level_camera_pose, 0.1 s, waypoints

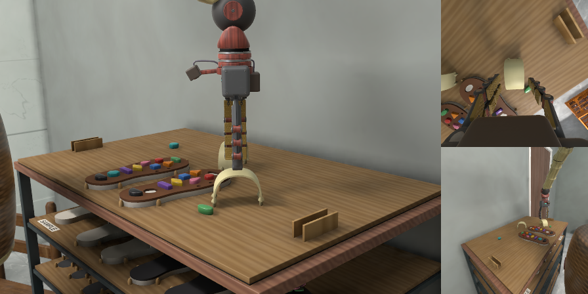R 23 255 981, 0 100 0, 1 0 -100, 67. Base. Camera 369, -1 24 97, 100 3 0
R506564495500600500501500400067 B500500500

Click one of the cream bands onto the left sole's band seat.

R506566495500600500500500400067 B500501500
